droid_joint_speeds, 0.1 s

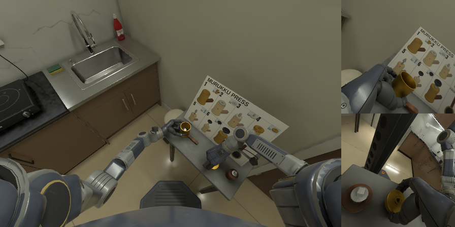R joints 82 51 -122 86 87 -71 -109, 268 -222 22, 0 0 -100, -49 87 0, 60, tips 15 8 124, 24 82 125, 6 83 125, -9 40 59, -21 40 53. L joints 16 15 -47 44 126 -43 -48, 451 -79 47, -17 -95 -25, -99 17 0, 34, tips 15 -13 124, 15 -80 125, 6 -45 63, -10 -42 56, -22 -42 51. Torso joints 705. Base. Head 0 57. Camera 103 -1 762, 54 0 -84, 0 -100 0

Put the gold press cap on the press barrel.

[0.09, 0.28, 0.18, 0.52, 0.11, -0.25, 0.31, 0.53, 0.000, 0.000, 0.000, 0.000, 0.000, 0.000, 0.000, 0.000, 0.000, 0.000, 0.000, 0.000, 0.000, 0.000, 0.000, 0.00, 0.00, 0.00, 0.00, 0.00, 0.00, 0.00, 0.81, 0.000, 0.000, 0.000, 0.000, 0.000, 0.000, 0.000, 0.000, 0.000, 0.000, 0.000, 0.000, 0.000, 0.000, 0.000, 0.000, 0.000, 0.000, 0.00, 0.00, 0.00]
